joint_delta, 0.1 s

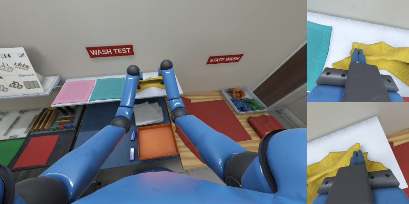R joints -7 46 74 -10 -82 13, 793 -169 1227, 61 -10 -79, -15 -99 0, 3. L joints -16 44 76 -10 -81 14, 773 52 1227, 65 -1 -76, -1 -100 0, 3. Torso joints 842. Base. Head -6 52. Camera 106 -8 1761, 61 -7 -79, -11 -99 0

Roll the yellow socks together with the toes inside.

R499472547499479497497 L492476538495483504497 B500500500 E500500
